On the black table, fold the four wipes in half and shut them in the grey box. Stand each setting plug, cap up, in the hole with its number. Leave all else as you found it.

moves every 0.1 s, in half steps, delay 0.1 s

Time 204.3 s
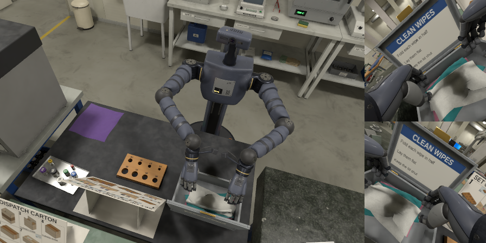C550 R531764371513598489479492403023t515528624i521566625m504566625r487566622l473568609e490717472 L571765359489599491535512593022t514472624i521435625m504435626r487434622l472432609e647728437

L497494501510502511500
hold
hold
L500500500500500500500
hold
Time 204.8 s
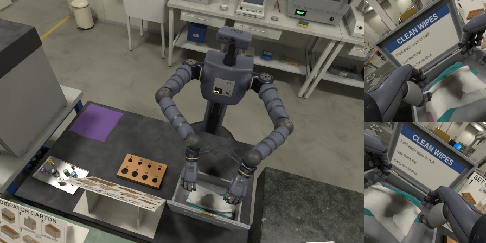C550 R531764371514598489479492403023t515528624i521566625m504566625r487566622l473568609e490717472 L570763359482598498536509593023t514472624i521435625m504434626r487434622l472432609e647729437

R501500503t500498500i500501500m500502500r500502500l500502500 L502500501t501502500i500498500m500498500r500498500l500498500
R509498517500504500500 L507498511500504500500
R519494532500508500500t500496500i500504500m500505500r500504500l500505500 L516496523501508498500t500504500i500496500m500496500r500496500l500497500
R528490547500510500500 L524492535503510499500i500496500r500496500l501497500
R532492556503510499500t500496500i500504500m500504500r500504500l500504500 L527490541503510499500t500503500i500496500m500497500r500496500l501497500
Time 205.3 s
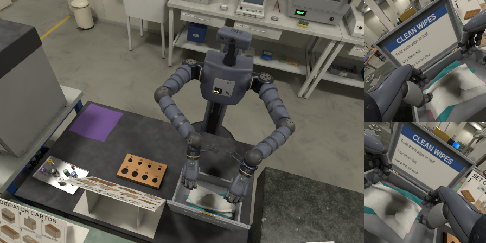C550 R533763374513598488476492403027t515526624i521568626m504568625r487569622l473571609e488715473 L572763362483598498539508592027t515474624i521432625m504432626r487432622l472429609e650729438

R533492559503510499500t500496500i500504500m500503500r500504500l500503500 L528490544503512499500t500504500i500496500m500496500r500496500l500496500
R533492559503512499500t500496500i500504500m500503500r500504500l500503500 L526490543503512499500
R532490560504512500500t500495500i500505500m500504500r500504500l500504500 L526492543503512499500t500505500i500495500m500495500r500495500l500495500
R534490561505512499500m500504500r500503500l500504500 L526492543503514499500i500497500m500497500r500497500
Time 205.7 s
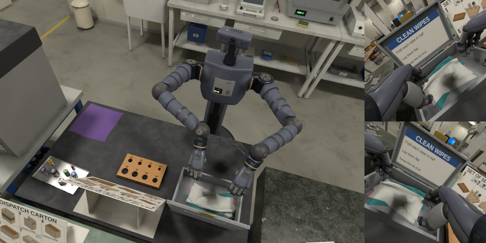C550 R540761387513598488467493406037t515521624i521573626m504573625r487574622l473575609e485711475 L578761371483599501546507588037t515479624i521427625m504427626r487427622l472425609e660729440

R535492560504512498500t500495500i500505500m500505500r500505500l500505500 L527492541503514499500t500506500i500495500m500495500r500495500l500495500
R534492557503510499500i500503500 L527492541504512498500t500503500i500497500m500497500l500497500e539494516
R529492549503508499500t500495500i500504500m500504500r500504500l500504500 L523492536504510498500t500505500i500496500m500496500r500495500l500496500e535492516
R522494538503508499500 L516494528501508498500i500497500l500497500e524492510
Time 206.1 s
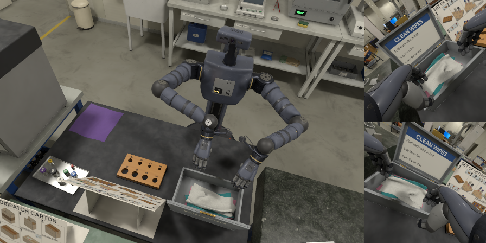C550 R547760400512599489459495409048t515516624i521578626m504578625r487579622l473581609e485707476 L583759380484599505555505584047t515484624i521422625m504422626r487422622l472420609e669729443

R511498520e503502499 L510498515e513498505
R503500506e503496499 L502498504
hold
hold
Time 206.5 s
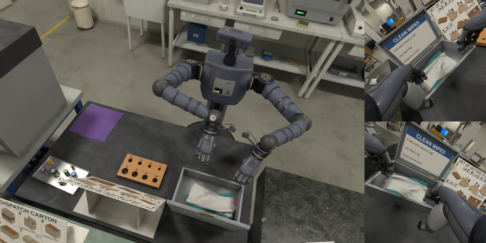C550 R550758405512599489456496410053t515513624i521581626m504581625r487581622l472583609e486705476 L586758384485599506558504582053t515487624i521419625m504420626r487418622l472417609e673729445

hold
B500500497
B500500491
B500500484
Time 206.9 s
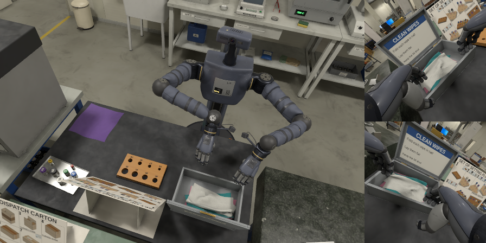C550 R549759406512599490455496411053t515513624i521581626m504581625r487581622l472583609e486705476 L585759384485599506558504581053t515487624i521419625m504420626r487418622l472417609e673729445

B500500477
R497500501 L497500501 B500500471
B500500465
B500500460
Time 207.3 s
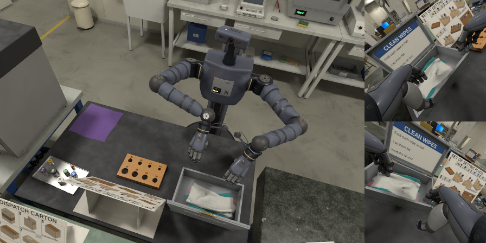C550 R539759409511599489449496414053t515513624i521581626m504581625r487581622l472583609e482705483 L572759385486599507564504577053t515487624i521419625m504420626r487418622l472417609e666729439

R497500501 L497500501 B500500454
L497500501500502500500 B500500449
B500500444
L499498502 B500500439
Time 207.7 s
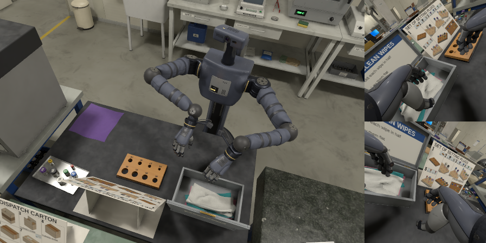C550 R518759417510599487437496423053t515513624i521581626m504581625r487581622l472583609e473705498 L548759388487599509575504566053t515487624i521419625m504420626r487418622l472417609e649729429

B500500434
R499498502 B500500431
B500500428
L499500502 B500500424
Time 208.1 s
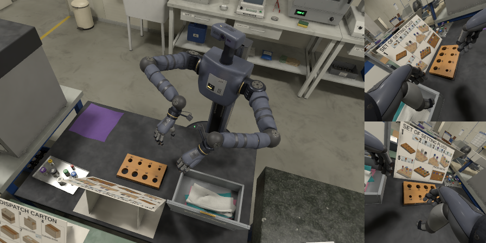C550 R493759434507599486422496437053t515513624i521581626m504581625r487581622l472583609e465705522 L516759399489599512587504549053t515487624i521419625m504420626r487418622l472417609e624729419

B500500421
B500500420
B500500418
R501500503 B500500417
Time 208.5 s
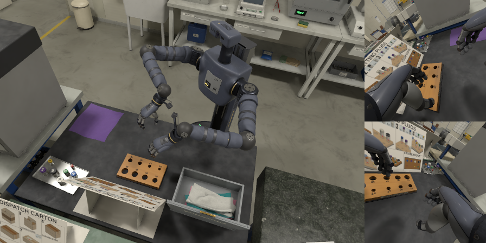C550 R468759460503599484410496457053t515513624i521581626m504581625r487581622l472583609e462705551 L482759421492599514596504527053t515487624i521419625m504420626r487418622l472417609e592729414

B500500416
B500500416
B500500416
B500500417
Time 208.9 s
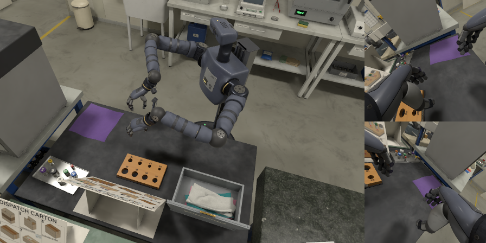C550 R449759493499599484402496482053t515513624i521581626m504581625r487581622l472583609e467705583 L453759451496599516600504501053t515487624i521419625m504420626r487418622l472417609e558729417

B500500418
B500500420
B500500423
B500500426
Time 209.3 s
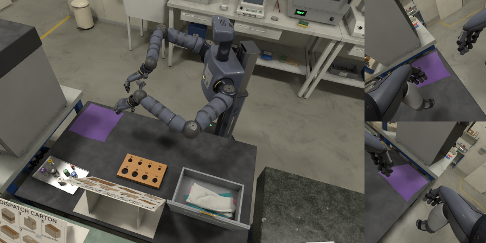C550 R439759529495599485400496507053t515513624i521581626m504581625r487581622l472583609e479705611 L433759487500599516597504477053t515487624i521419625m504420626r487418622l472417609e526729428

B500500429
R501498498 B500500433
B500500437
B500500442
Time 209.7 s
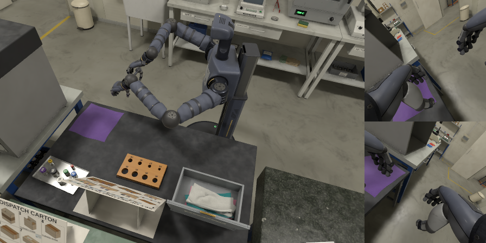C550 R438759560492599486404496528053t515513624i521581626m504581625r487581622l472583609e495705633 L423759521503599516590504456053t515487624i521419625m504420626r487418622l472417609e500729444

B500500447
R501500498 L501498498 B500500452
B500500457
B500500463
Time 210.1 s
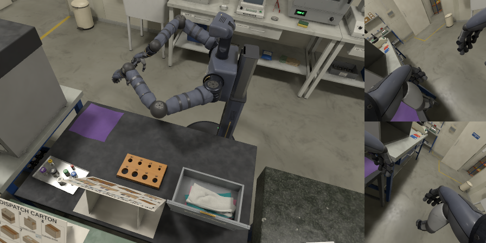C550 R442759583490599487410496543053t515513624i521581626m504581625r487581622l472583609e510705647 L421759547506599515582504443053t515487624i521419625m504420626r487418622l472417609e484729459

L501500498 B500500469
R499500497 L499500497 B500500475
B500500481
B500500488
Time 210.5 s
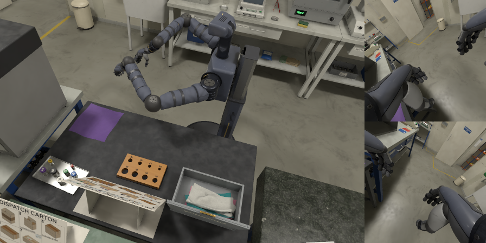C550 R446759596489599488414496551053t515513624i521581626m504581625r487581622l472583609e520705654 L421759562507599514576504436053t515487624i521419625m504420626r487418622l472417609e476729470

L501500498 B500500494
B504500499
B514500500
B527500501
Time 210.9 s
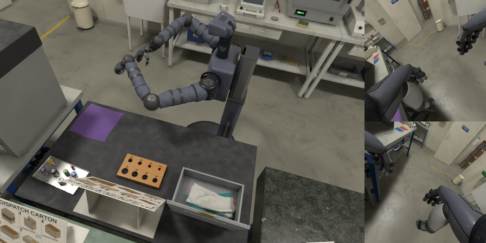C550 R446758598488599489415496552053t515513624i521581626m504581625r487581622l472583609e522705655 L421758565507599514575504434053t515487624i521419625m504420626r487418622l472417609e473729472

L492506502 B540500500
R492506502 B550500500
B556500500
B560500500
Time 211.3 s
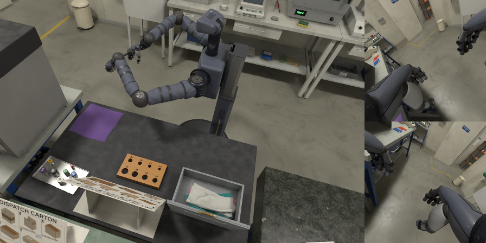C550 R427759604489599489415496552053t515512624i521581626m504581625r487581622l472583609e507705660 L403759571507599514575504434053t515487624i521419625m504420626r487418622l472417609e458729477

B562500500
B561500500
B556500500
B549500500
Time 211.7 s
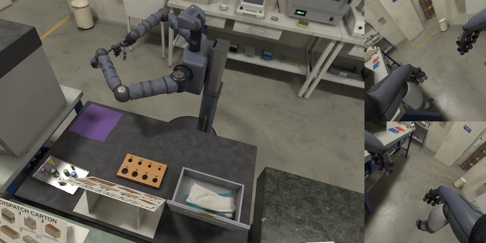C550 R402759613489599489415497552053t515512624i521581626m504581625r487581622l472583609e481705669 L377759579507599514575504434053t515487624i521419625m504420626r487418622l472417609e433729486

B540500500
B528500500
L505496499 B515500500
B505500503
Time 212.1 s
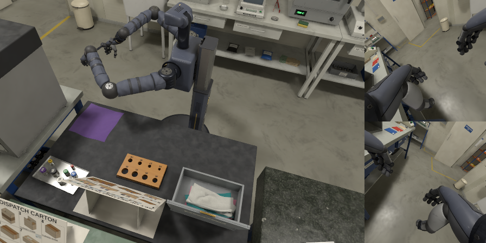C550 R386759618489599488415497552053t515512624i521581626m504581625r487581622l472583609e464705674 L362759584508599514575504434053t515487624i521419625m504420626r487418622l472417609e416729492

B500500512
L504496498500498500500 B499500527
R498500496 L499500495 B500500542
B500500554
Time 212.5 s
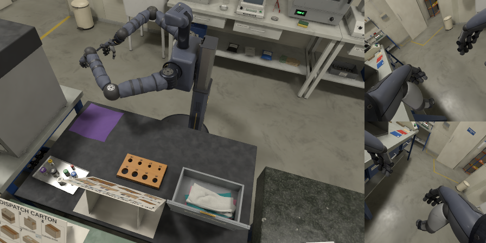C550 R385759610489599488412496548053t515512624i521581626m504581625r487581622l472583609e459705672 L362758575506599514579504439053t515487624i521419625m504420626r487418622l472417609e418729488

B500500562
R502498497 L502498497 B500500568
B500500571
B500500570
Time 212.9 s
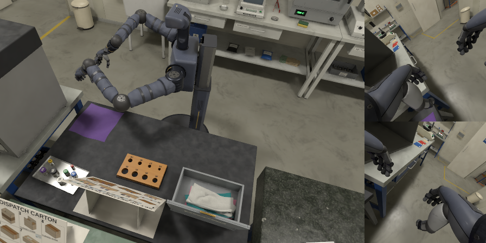C550 R379759581492599486405496529053t515512624i521581626m504581625r487581622l472583609e441705658 L364758542504599516590504456053t515487624i521419625m504420626r487418622l472417609e434729469

B500500566
B500500559
L501500503 B500500549
B500500537
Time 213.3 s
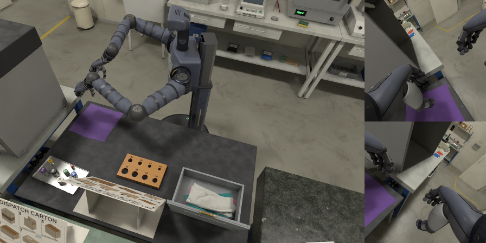C550 R379759552495599485401496510053t515512624i521581626m504581625r487581622l472583609e425705638 L372759511501599516596504474053t515487624i521419625m504420626r487418622l472417609e457729452

R500500504 L500500504 B500500523
hold
R499500506 L499500506
hold
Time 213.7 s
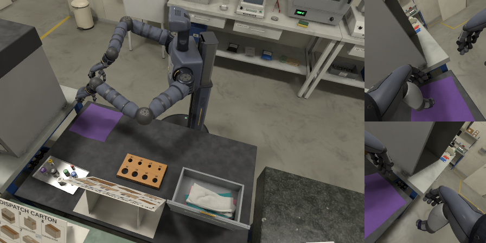C550 R380759544496599485400496505053t515512624i521581626m504581625r487581622l472583609e420705630 L375759503500599516598504480053t515487624i521419625m504420626r487418622l472417609e466729447

hold
hold
R502500497 L500500496
R503504483500502500500 L499502486500502500500
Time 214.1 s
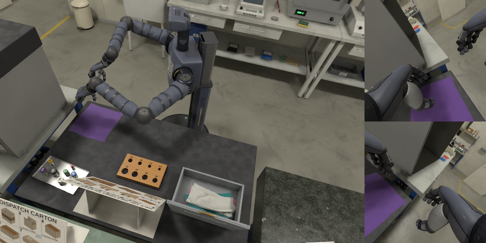C550 R380759545496599485400496505053t515512624i521581626m504581625r487581622l472583609e420705631 L375759503500599516598504479053t515487624i521419625m504420626r487418622l472417609e465729448

R505506468500506500500 L498506471500506500500
R509510452500508500500 L497512457500508500500
R511512442500510500500 L498514448500510500500
R510514439500510500500 L497512445500510500500
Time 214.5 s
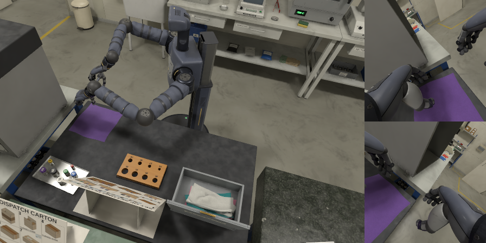C550 R382760537495599485401497509053t515512624i521581626m504581625r487581622l472583609e419706624 L375761496501599516597503475053t515487624i521419625m504420626r487418622l472417609e467730446

R512512440500510500500 L497512445500510500500
R512512440500510500500 L496512447500510500500
R512512440500510500500 L497512445500510500500
R510514439499510502500 L497512445500510500500
